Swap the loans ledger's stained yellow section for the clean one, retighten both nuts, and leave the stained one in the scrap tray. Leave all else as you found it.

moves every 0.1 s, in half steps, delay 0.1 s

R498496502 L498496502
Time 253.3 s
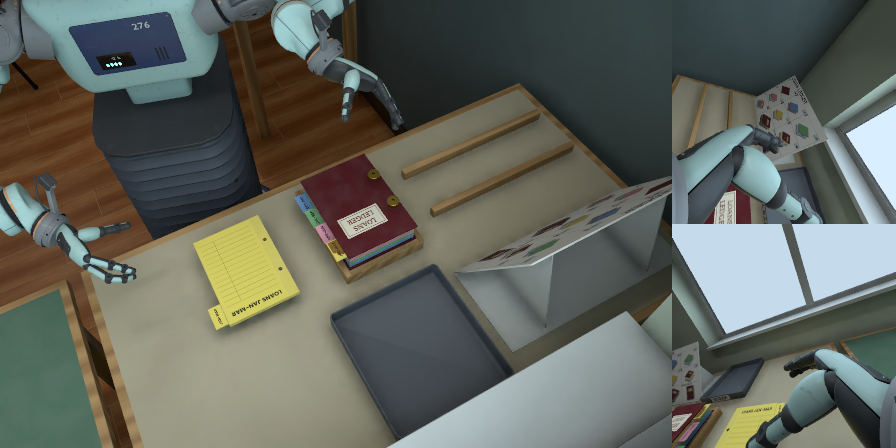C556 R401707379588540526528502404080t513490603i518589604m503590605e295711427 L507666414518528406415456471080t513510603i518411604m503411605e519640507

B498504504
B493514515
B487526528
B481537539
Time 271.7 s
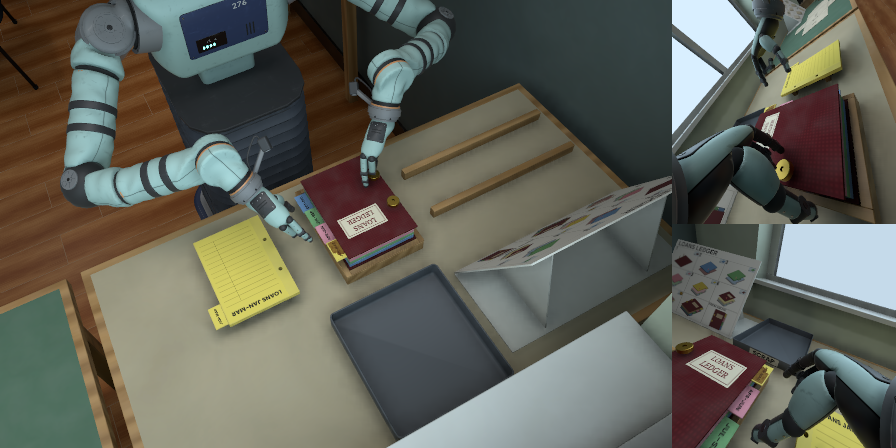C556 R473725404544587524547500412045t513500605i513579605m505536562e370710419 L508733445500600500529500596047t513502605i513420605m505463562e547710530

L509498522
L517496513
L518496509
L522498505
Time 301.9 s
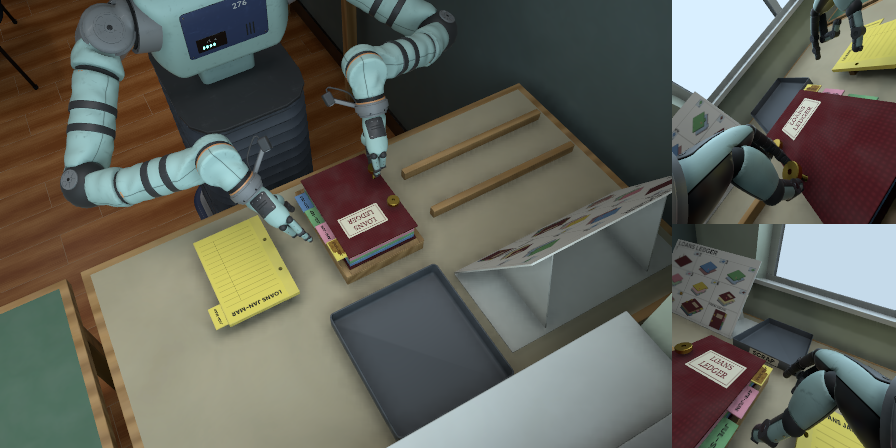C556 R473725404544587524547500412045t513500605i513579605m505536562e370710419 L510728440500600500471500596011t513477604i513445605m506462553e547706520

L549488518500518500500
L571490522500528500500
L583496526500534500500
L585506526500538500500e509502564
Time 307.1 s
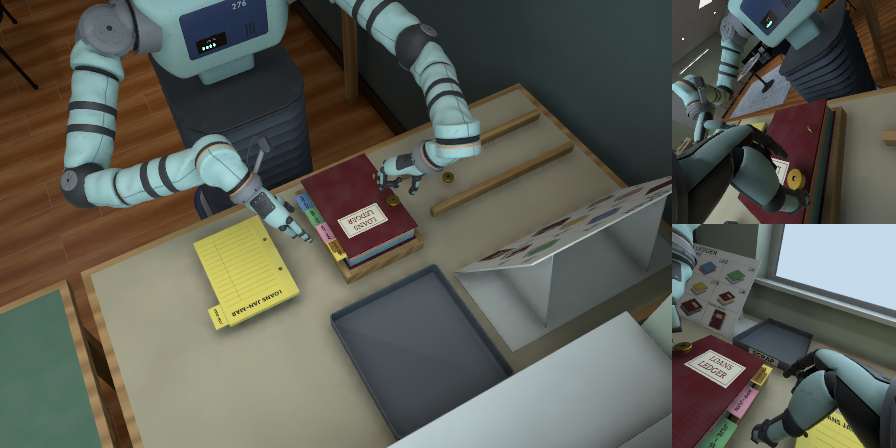C556 R472725403544587524547500412045t513500605i513579605m505536562e370710419 L519727424499600501598501480030t513490604i513432605m506464562e530691487

hold
hold
hold
L500502502t500494500i499505500
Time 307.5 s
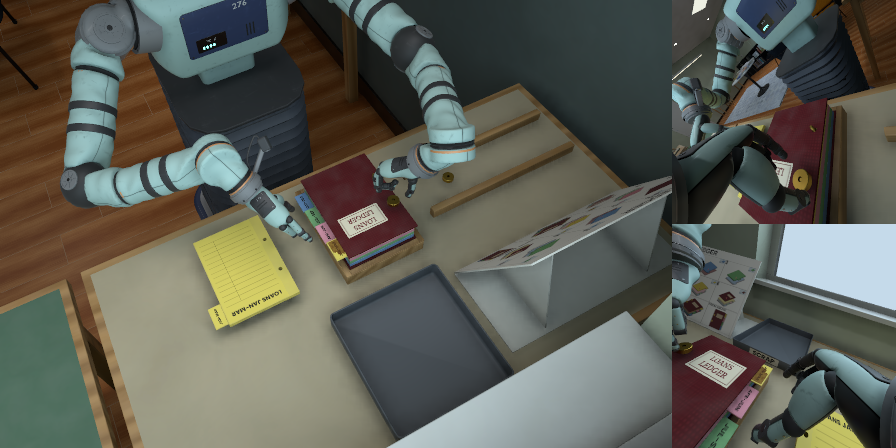C556 R473725404544587524547500412045t513500605i513579605m505536562e370710419 L519727423500600501598500478030t513490604i513432605m506464562e530690486

L500510502
L500516502i500505500
L502520500498498500500t500496500i500505500
L502518500t500496500i500505500
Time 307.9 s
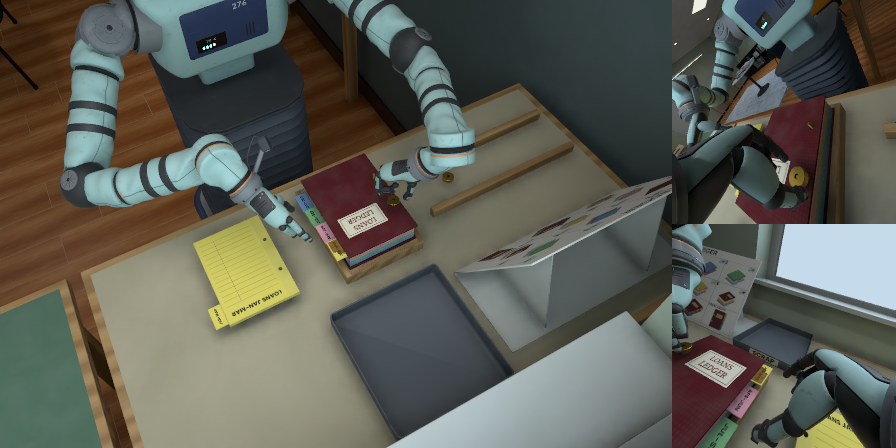C556 R473725404544587524547500412045t513500605i513579605m505536562e370710419 L519730423500600500598500479022t513485604i513437605m506464562e529692486

L502512502t500496500i500505500
Lt500496500i500506500
L498498504t500496500i500501500
Lt500496500
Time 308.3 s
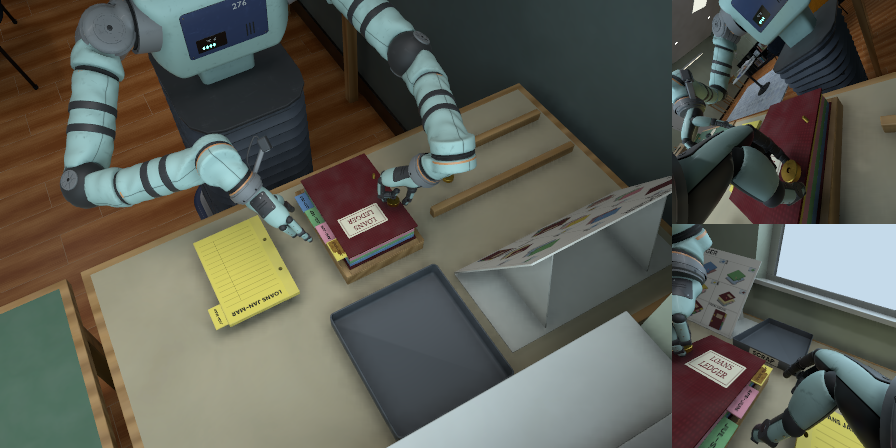C556 R472725404544587524547500412045t513500605i513579605m505536562e370710419 L519733423499600500598501479015t513480604i512441606m506464562e528693486

Lt500496500
Lt500496500
Lt500496500
Lt500498500
L498498504500494500500t501489497i502514497m500500499
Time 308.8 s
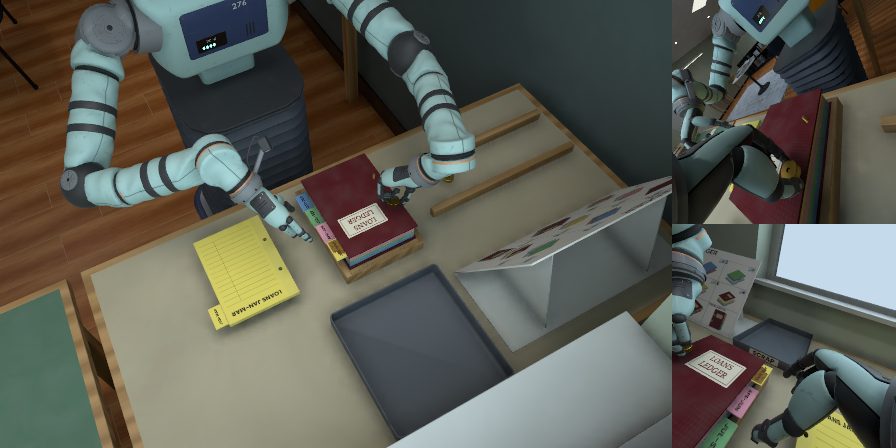C556 R473725404544587524547500412045t513500605i513579605m505536562e370710419 L520733423500600500598500479011t513476605i512440606m506464562e528693486

L498498502500458500500t502478491i504525491m500500497
L498496502500422498500t504469485i506533485
L500496504498408500500i505531485m500500497e546552574
L500496504498404500500t504469485m500500497
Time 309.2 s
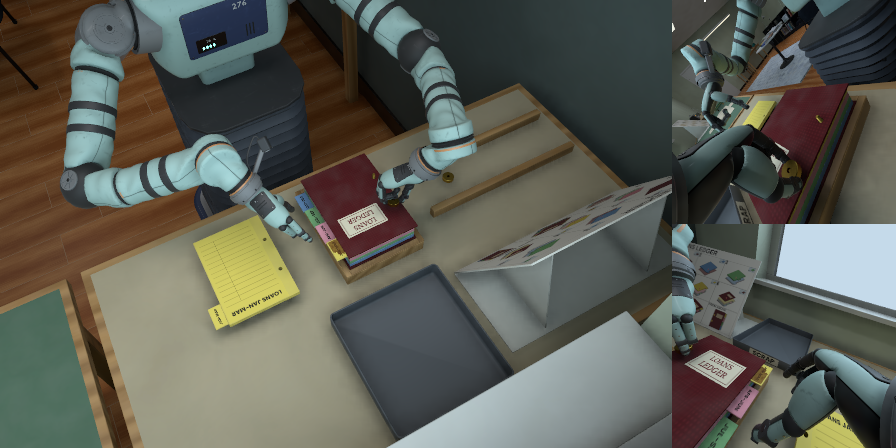C556 R473725404544587524547500412045t513500605i513579605m505536562e370710419 L519733423501600500596499528008t513474604i513443605m506463559e537701498

L500496502500402500500
L500498502498402500500m500500497
L500498502498404500500e519518549
L500496502498412502500
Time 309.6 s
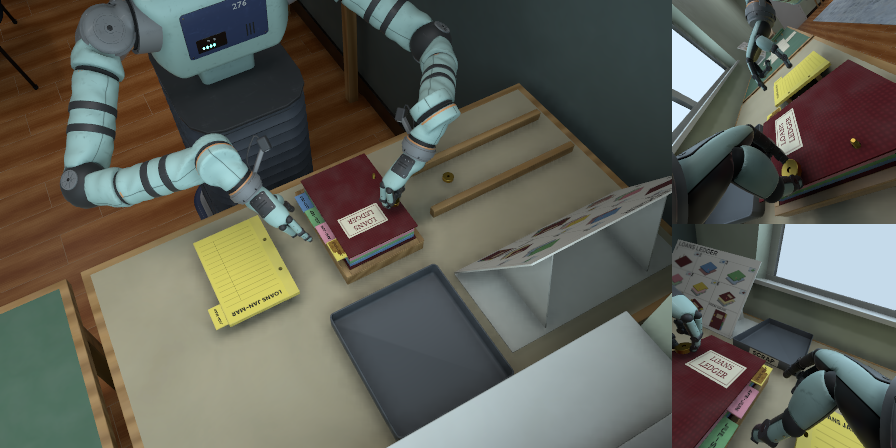C556 R472725404544587524547500412045t513500605i513579605m505536562e370710419 L519733423501600501551499586008t514474604i513443605m506463556e543706511

L500496500498446502500m500500498
L500496500498482500500
hold
L500496502500500500500m500499499
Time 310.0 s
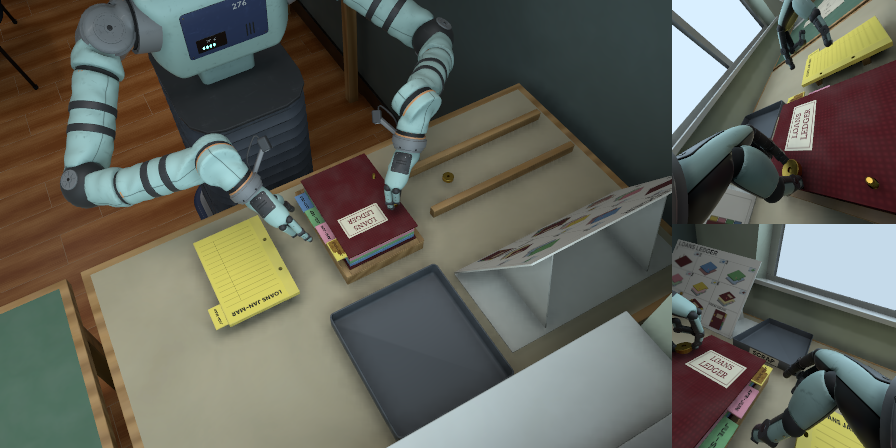C556 R473725404544587524547500412045t513500605i513579605m505536562e370710419 L519733423500600500529500596008t515474604i513443605m506463554e544707514

hold
Lt501476490i504524491
Lt500491498i501509498
Lt500501500i500499500m500501501
Lt500501500i500499500
Lt500501500i500499500
Lt499502500i500498500
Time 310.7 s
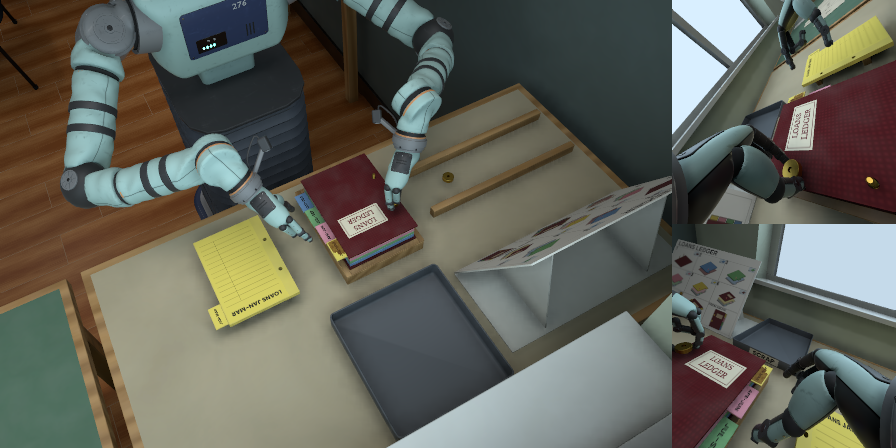C556 R473725404544587524547500412045t513500605i513579605m505536562e370710419 L519733423500600500529500596012t515477605i512441605m506463554e544707514

Lt499507500i500495500m500500501
Lt499513500i501488500m500500504
Lt499516500i501485500m500500505
Lt499518500i500483500m500500505
Lm499500504
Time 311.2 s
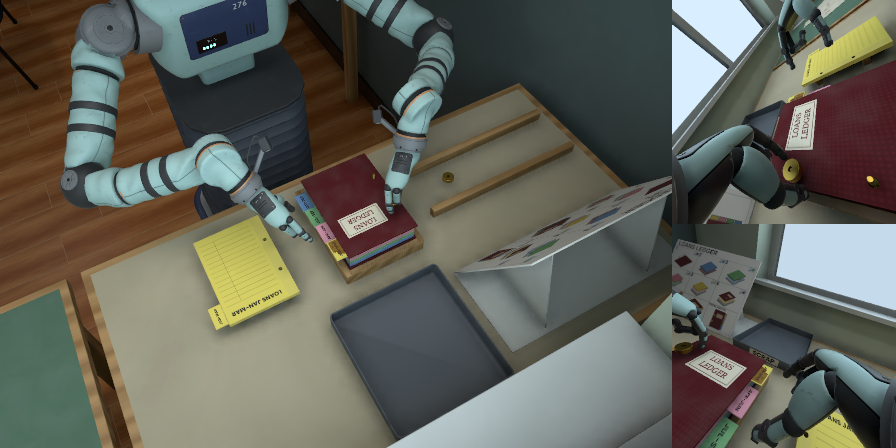C556 R473725404544587524547500412045t513500605i513579605m505536562e370710419 L520733423500600500529500596032t514491605i513427606m506464558e544707514

Li500496500m499500503
hold
Lm500500501
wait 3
L493498510
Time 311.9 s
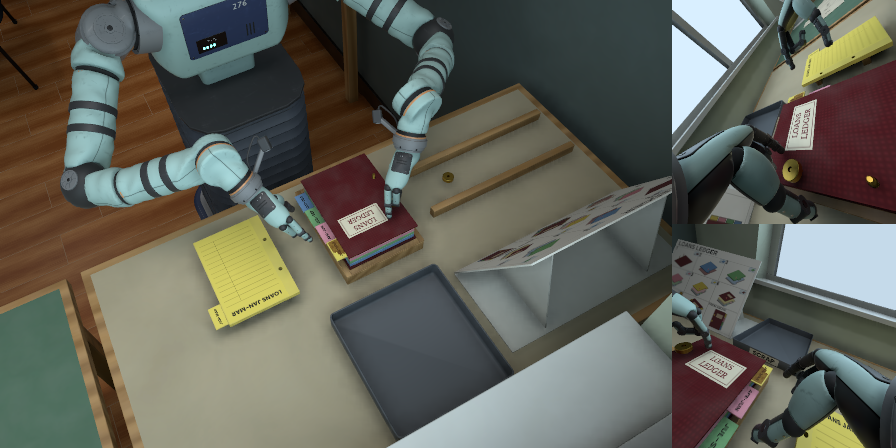C556 R473725404544587524547500412045t513500605i513579605m505536562e370710419 L519733423500600500529500596046t513501605i513420606m505464562e544707514

L487498519
L489496529
L494496534502500500500
L503498526
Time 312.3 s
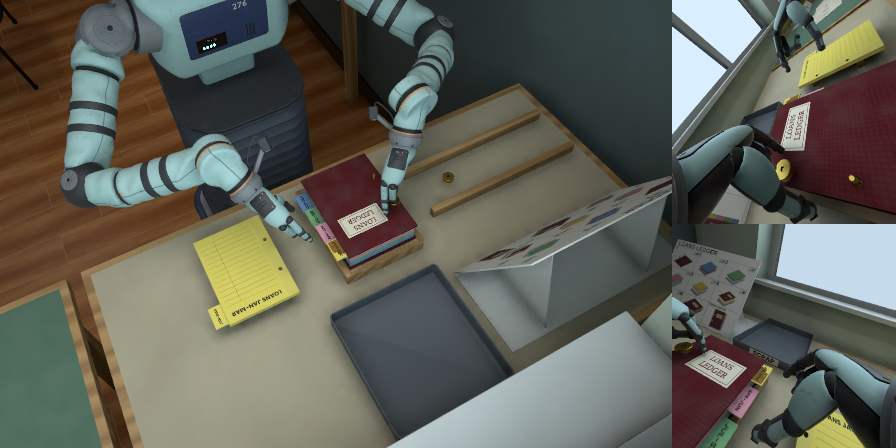C556 R473725404544587524547500412045t513500605i513579605m505536562e370710419 L518733427500600500529500596046t513501605i513420606m505464562e546707518

L513498515
L518496509
L522496507
L524496507
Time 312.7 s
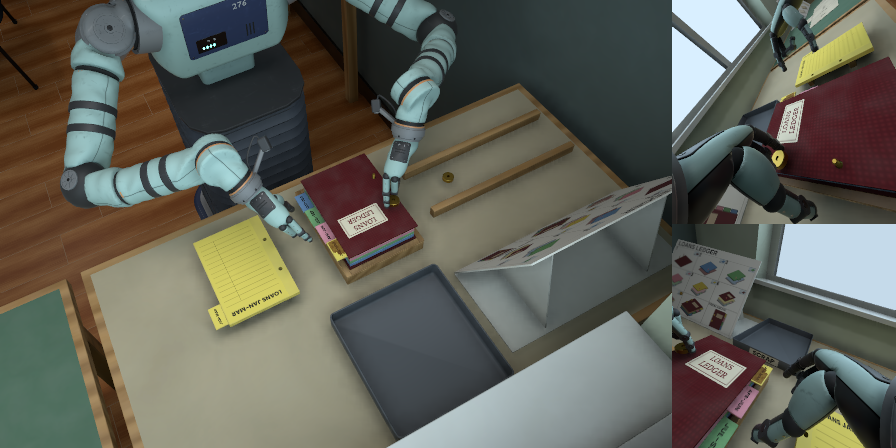C556 R472725404544587524547500412045t513500605i513579605m505536562e370710419 L520733430500600501529500596049t513501605i515415605m505464562e547706521

L526496507i498508501
L525498513i497512502
L517498519i497516503
L505498522i499518503
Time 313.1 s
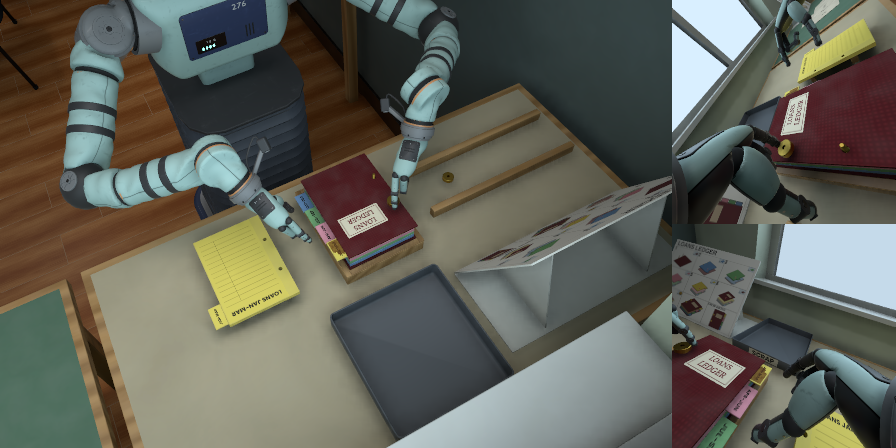C556 R473726403544587524547500412045t513500605i513579605m505536562e370710419 L525733431500600501529499596051t513501605i511411603m505464562e548705524

L493498522i502516503
L483498517i503510501
L478496509i501498500
L476496503i501493500
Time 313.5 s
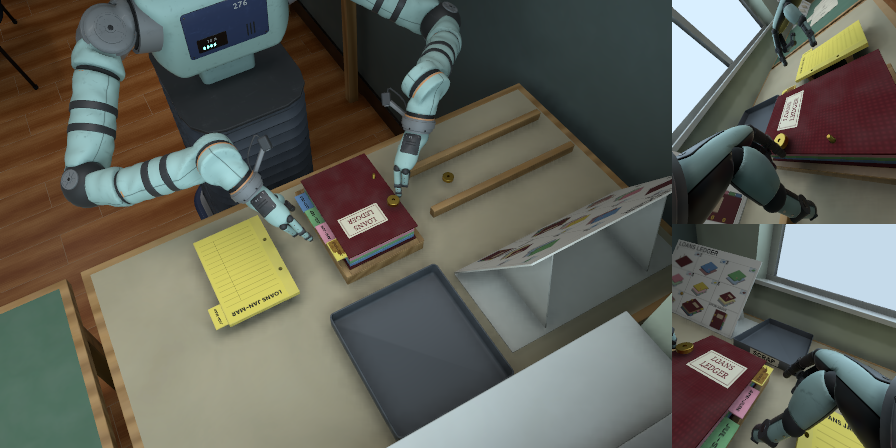C556 R473725404544587523547500412045t513500605i513579605m505536562e370710419 L523733435500600500529500596042t513501605i512429606m505464562e549706526

L474496501i500492500
L474496493i500493499
L479498481i500493499
L495498476i500495499
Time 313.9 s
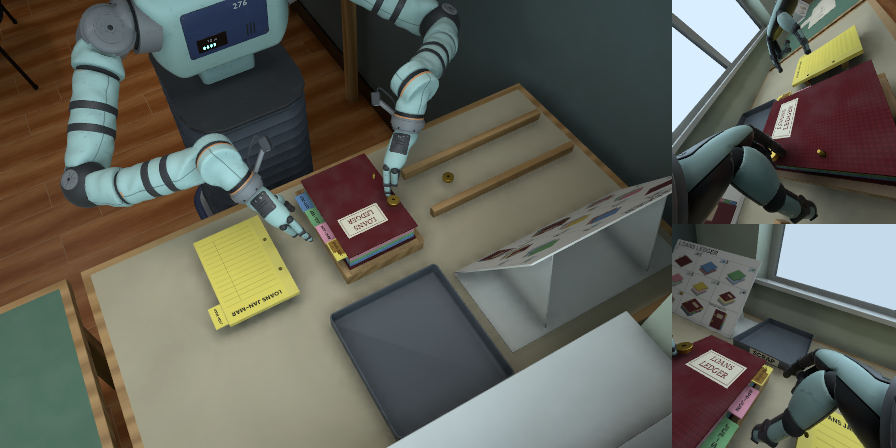C556 R473725404544587523547500412045t513500605i513579605m505536562e371710419 L518733434500600501529499596045t513501605i513423606m505464562e548706523

L511494479i500496499
L520496491
L524496501i498498499
L526496505i497502500e498506506
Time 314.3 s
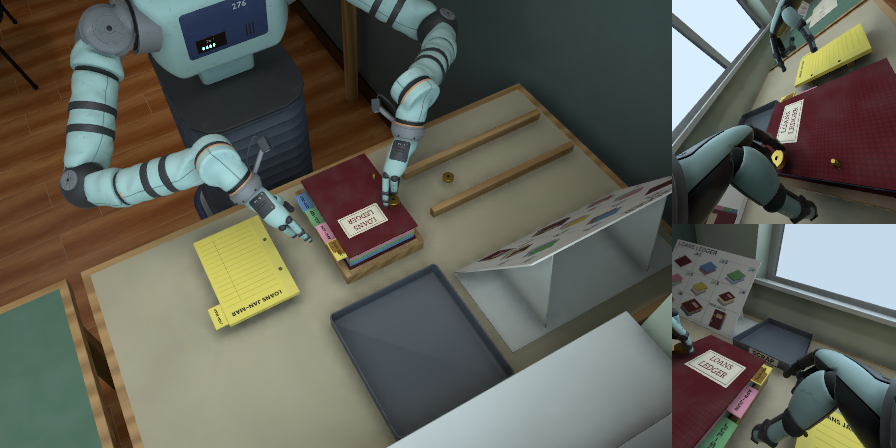C556 R472725404544587524547500412045t513500605i513579605m505536562e370710419 L520733430500600501530499596049t513501605i515415604m505464562e547706521

L526496507i497506501
L521496513i497510502
L515496519i498513503
L503498522i500515503
